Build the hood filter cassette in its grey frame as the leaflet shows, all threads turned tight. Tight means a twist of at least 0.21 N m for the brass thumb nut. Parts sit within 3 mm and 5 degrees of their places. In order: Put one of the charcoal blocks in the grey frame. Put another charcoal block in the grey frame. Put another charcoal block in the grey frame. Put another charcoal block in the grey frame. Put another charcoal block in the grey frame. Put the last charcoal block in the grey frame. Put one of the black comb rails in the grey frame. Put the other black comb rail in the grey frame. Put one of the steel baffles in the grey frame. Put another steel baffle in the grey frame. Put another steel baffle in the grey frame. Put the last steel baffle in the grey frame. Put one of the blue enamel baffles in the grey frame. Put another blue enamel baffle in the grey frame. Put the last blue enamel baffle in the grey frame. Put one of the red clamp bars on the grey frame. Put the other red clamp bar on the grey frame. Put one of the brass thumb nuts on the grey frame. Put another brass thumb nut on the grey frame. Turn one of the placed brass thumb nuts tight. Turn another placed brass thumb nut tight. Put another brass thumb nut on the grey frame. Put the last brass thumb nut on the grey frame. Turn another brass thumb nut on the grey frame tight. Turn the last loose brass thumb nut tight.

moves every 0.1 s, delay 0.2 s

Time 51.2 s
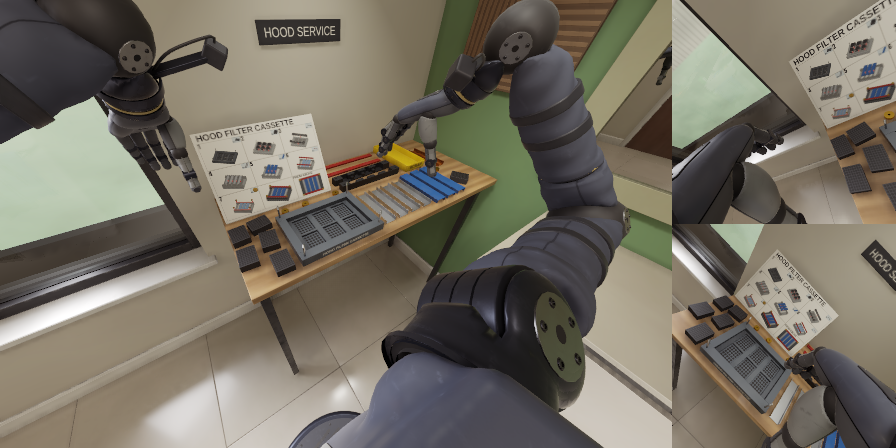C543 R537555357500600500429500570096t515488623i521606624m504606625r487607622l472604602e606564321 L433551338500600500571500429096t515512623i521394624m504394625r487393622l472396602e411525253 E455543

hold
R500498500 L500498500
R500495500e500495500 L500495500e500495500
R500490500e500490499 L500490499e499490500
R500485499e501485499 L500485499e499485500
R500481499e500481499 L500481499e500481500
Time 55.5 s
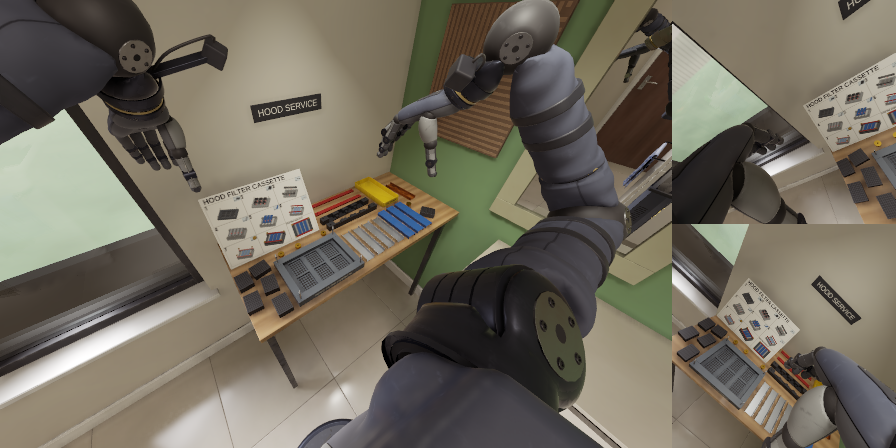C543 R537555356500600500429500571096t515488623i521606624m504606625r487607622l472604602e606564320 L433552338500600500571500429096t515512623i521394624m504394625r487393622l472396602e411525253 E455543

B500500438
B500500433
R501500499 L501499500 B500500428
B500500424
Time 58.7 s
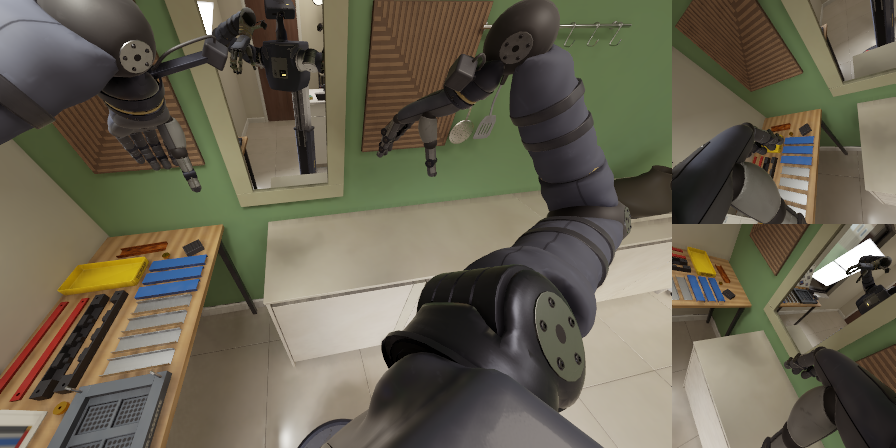C543 R537555357500600500429500570096t515488623i521606624m504606625r487607622l472604602e605564321 L433551338500600500571500430096t515512623i521394624m504394625r487393622l472396602e410525253 E455543

B568500499
B568500500
B567500500
B565500500
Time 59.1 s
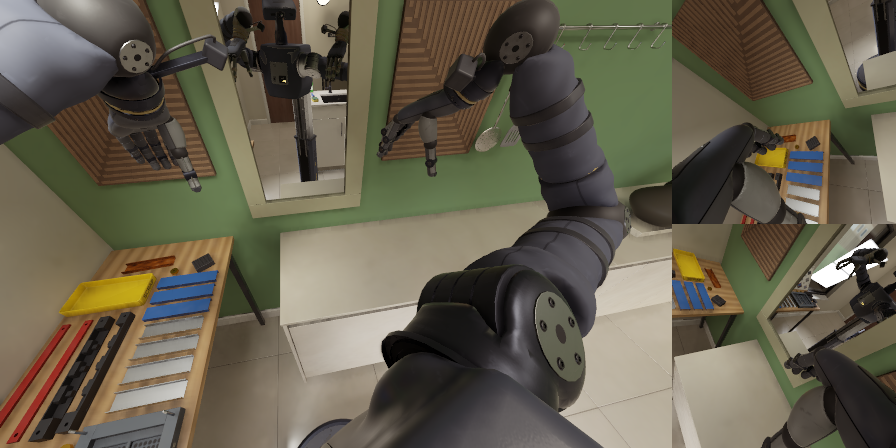C543 R537555357500600500429500571096t515488623i521606624m504606625r487607622l472604602e606564321 L433551338500600500571500429096t515512623i521394624m504394625r487393622l472396602e411525254 E455543

B561500499
L501499498 B555500499
B549500499
B542500500
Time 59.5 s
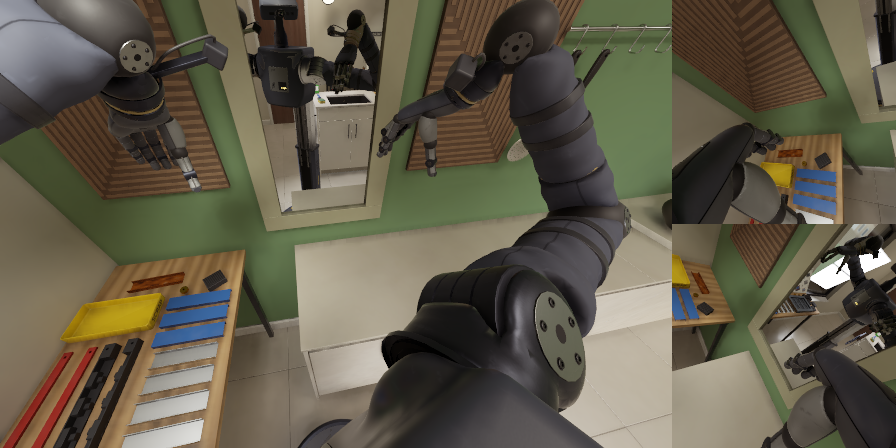C543 R537555356500600500429500570096t515488623i521606624m504606625r487607622l472604602e606564320 L433552338500600500571500429096t515512623i521394624m504394625r487393622l472396602e411525253 E455543

B535500500
B526500500
B517500500
hold
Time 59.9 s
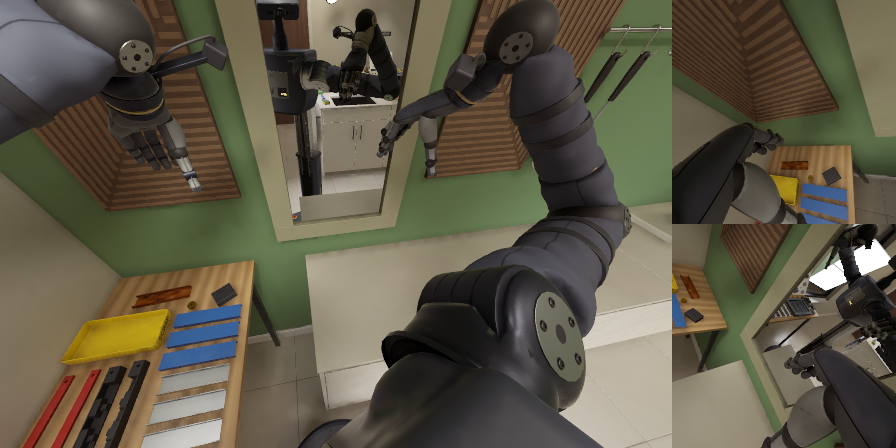C543 R537555356500600500429500571096t515488623i521606624m504606625r487607622l472604602e606564320 L433552338500600500571500429096t515512623i521394624m504394625r487393622l472396602e411525253 E455543

B501500505
B500500516
B500500531
R496500501 L496501500 B500500544
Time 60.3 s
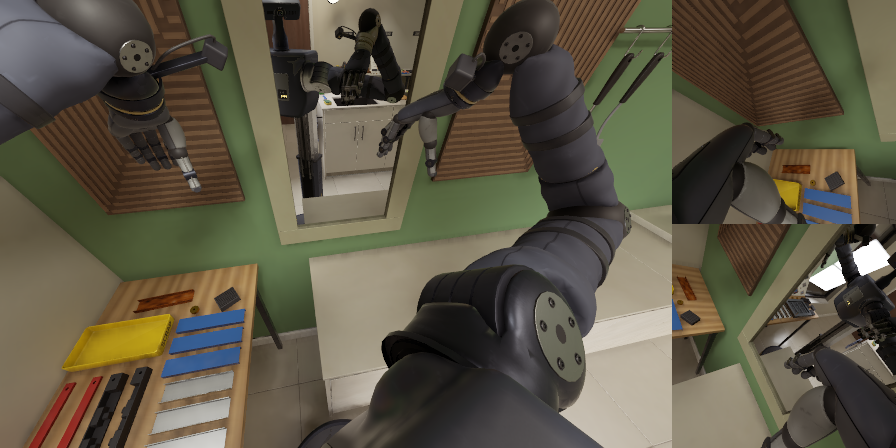C543 R537555356500600500429500570096t515488623i521606624m504606625r487607622l472604602e606564320 L433552338500600500571500429096t515512623i521394624m504394625r487393622l472396602e411525253 E455543

R493500502 L493502501 B500500555
B500500563
B500500569
R501499497 B500500572
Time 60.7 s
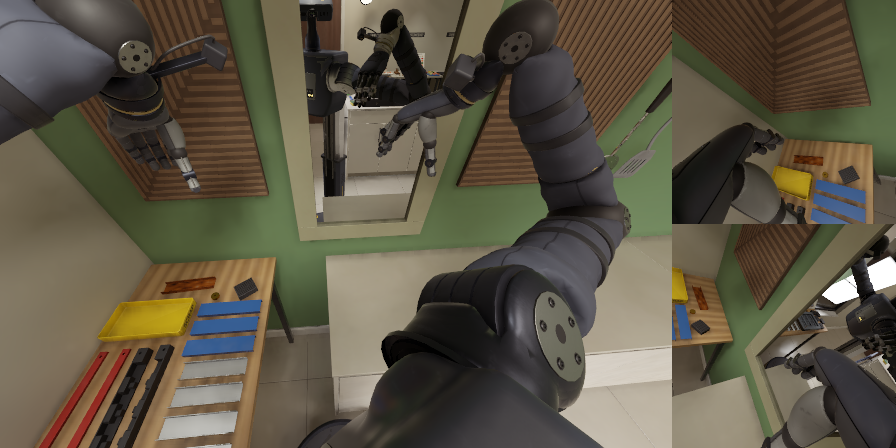C543 R536555357500600500429500570096t515488623i521606624m504606625r487607622l472604602e605564320 L433551338500600500571500430096t515512623i521394624m504394625r487393622l472396602e410525253 E455543

L502498497 B500500573
B500500571
L499500500 B500500567
B500500561
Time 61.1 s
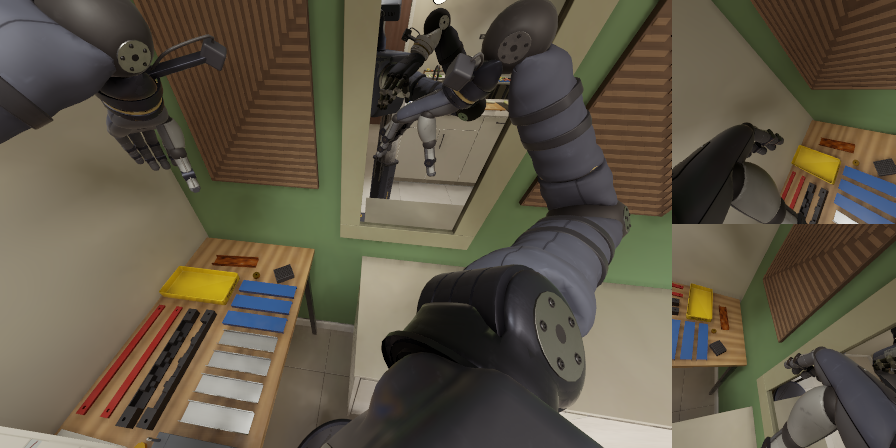C543 R536555357500600500429500570096t515488623i521606624m504606625r487607622l472604602e605564321 L433551338500600500571500429096t515512623i521394624m504394625r487393622l472396602e410525253 E455543

B500500552
L502500499 B500500541
B500500528
R503500499 L503499500 B500500515
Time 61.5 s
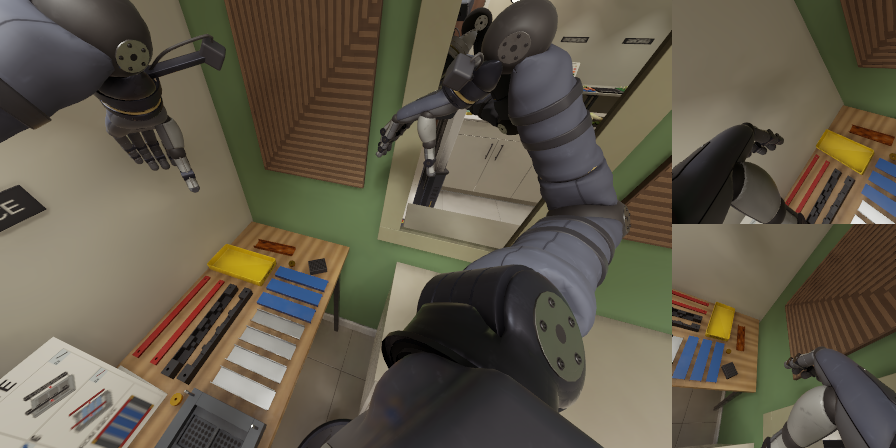C543 R536555357500600500429500570096t515488623i521606624m504606625r487607622l472604602e606563321 L433551338500600500571500429096t515512623i521394624m504394625r487393622l472396602e411525253 E455543

R504500500 L503499502
B500500501
B500500502
R499500500 B500500504
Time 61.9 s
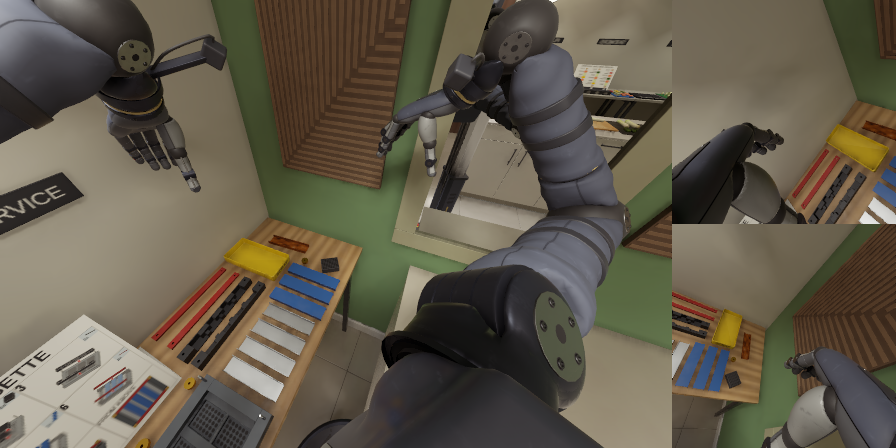C543 R537555357500600500429500571096t515488623i521606624m504606625r487607622l472604602e606564321 L433551338500600500571500429096t515512623i521394624m504394625r487393622l472396602e411525254 E455543

B500500506
B500500508
B500500509
B500500510
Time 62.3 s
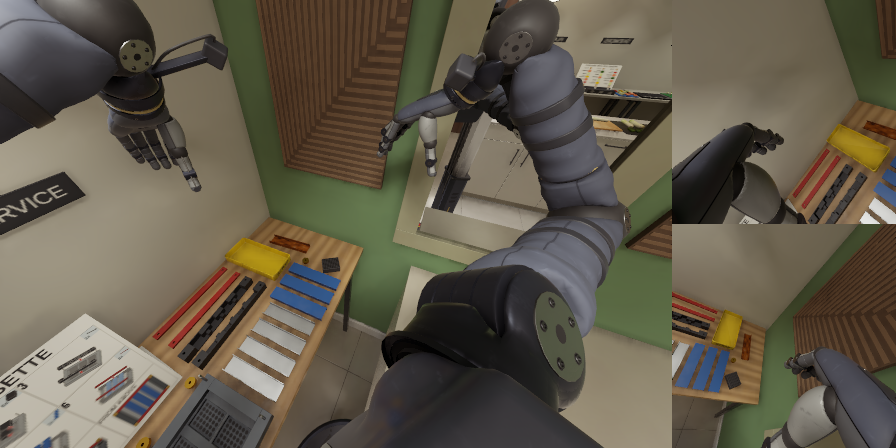C543 R537555357500600500429500571096t515488623i521606624m504606625r487607622l472604602e605564320 L433551338500600500571500429096t515512623i521394624m504394625r487393622l472396602e411525253 E455543

B500500511
B500500513
L500500499 B500500514
B500500514
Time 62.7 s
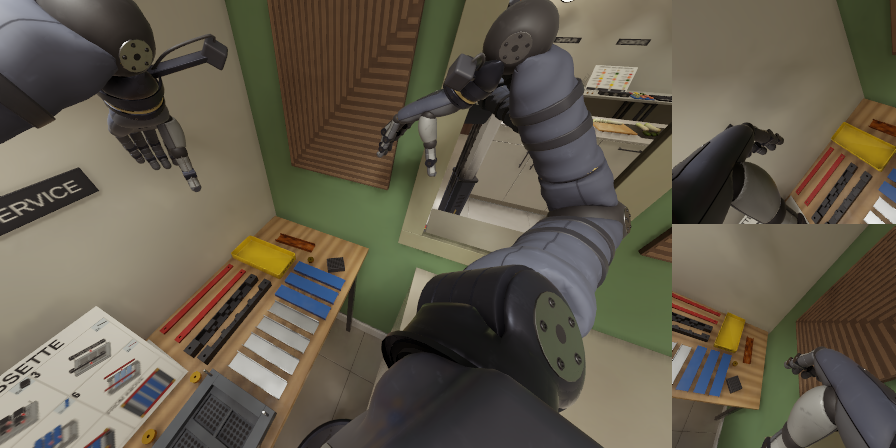C543 R537555357500600500429500571096t515488623i521606624m504606625r487607622l472604602e605564321 L433551338500600500571500429096t515512623i521394624m504394625r487393622l472396602e411525253 E455543

L499500499 B500500515
B500500516
B500500517
B500500517
